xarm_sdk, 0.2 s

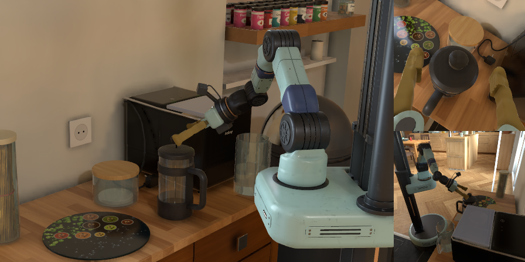R 275 -374 734, 75 -32 -58, -39 -92 -1, 99. Camera 406 1219 1221, -10 -95 -29, -100 9 3
arm.set_servo_cartesian([275.2, -373.6, 734.0, -179.5, -54.7, -23.6])
arm.set_gripper_position(841)

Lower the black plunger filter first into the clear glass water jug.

arm.set_servo_cartesian([293.7, -380.8, 720.4, -179.9, -54.9, -23.0])
arm.set_gripper_position(577)
